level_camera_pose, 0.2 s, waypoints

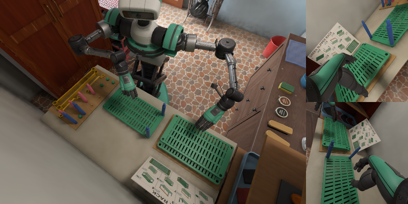R -111 751 449, 4 100 -1, 35 -2 -93, 30, tips 15 24 125, 24 70 126, 7 70 125, -10 40 66, -22 40 59. L 299 805 304, 0 100 0, 80 0 60, 96, tips 15 12 123, 21 -106 124, 4 -106 125, -13 -107 122, -28 -104 102. Base. Camera 1820, 1 89 46, 100 -1 0
R472688362504600499535498407030t500500500i500500500m500500500r500500500l500500500 L575701326500600500580500560096t500500500i500500500m500500500r500500500l500500500 B500500500

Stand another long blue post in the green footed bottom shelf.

R455689361503600499533498406033t500498500m500502500r500500499
